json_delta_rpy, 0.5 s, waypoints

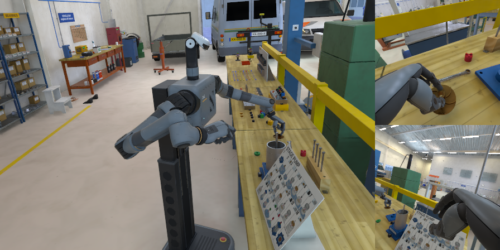R 327 -382 475, 11 66 -74, 71 47 52, 24, tips 17 26 124, 25 67 125, 6 67 125, -13 40 66. L 425 615 67, 3 -44 -90, -97 -22 7, 7, tips 17 -30 123, 25 -62 125, 6 -45 63, -14 -43 56. Base. Camera 621 -1302 933, -40 83 -38, 91 41 -7

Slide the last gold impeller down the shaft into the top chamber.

{"right": {"position": {"x": 4.0, "y": -0.1, "z": -1.2}, "rotation": {"roll": 0.0, "pitch": 0.2, "yaw": 0.0}, "thumb": {"thumb_x": 0.1, "thumb_y": -0.1, "thumb_z": 0.0}, "index": {"index_x": -0.3, "index_y": 0.8, "index_z": -0.1}, "middle": {"middle_x": 0.0, "middle_y": 0.6, "middle_z": 0.0}, "ring": {"ring_x": 0.0, "ring_y": 0.0, "ring_z": 0.1}}, "left": {"position": {"x": 37.1, "y": -165.4, "z": 102.0}, "rotation": {"roll": 0.0, "pitch": 0.2, "yaw": -22.3}, "grip": 0.00, "thumb": {"thumb_x": 2.2, "thumb_y": -8.1, "thumb_z": -2.0}, "index": {"index_x": -0.9, "index_y": 8.4, "index_z": -2.5}, "middle": {"middle_x": 0.0, "middle_y": 0.0, "middle_z": -0.1}, "ring": {"ring_x": 0.2, "ring_y": 0.4, "ring_z": 0.4}}}
